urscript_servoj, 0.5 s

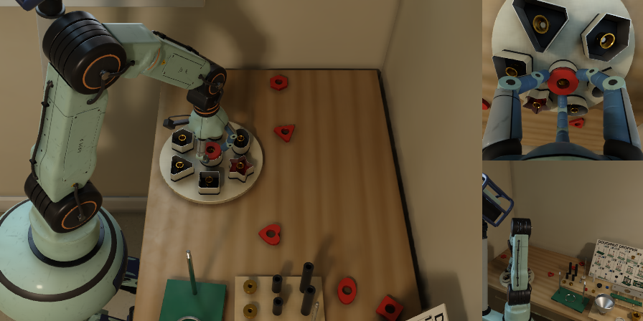R joints -42 3 129 -13 40 -21, 249 225 854, 1 0 -100, 32 95 0, 48, tips 0 -32 146, 28 16 146, -28 16 146. Torso joints 143. Base. Camera 334 -651 1987, -1 60 -80, 100 1 0
servoj([-0.7247, 0.0468, 2.2506, -0.2211, 0.6960, -0.3631])
rq_move(168)
set_thumb([0.000, -0.032, 0.146])
set_index([0.028, 0.016, 0.146])
set_middle([-0.028, 0.016, 0.146])
set_torso([0.143])
set_base([0.000, 0.000, 0.0000])

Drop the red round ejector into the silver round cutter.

servoj([-0.6526, 0.0321, 2.1871, -0.1877, 0.7610, -0.4389])
rq_move(143)
set_thumb([0.000, -0.039, 0.146])
set_index([0.035, 0.020, 0.147])
set_middle([-0.035, 0.020, 0.146])
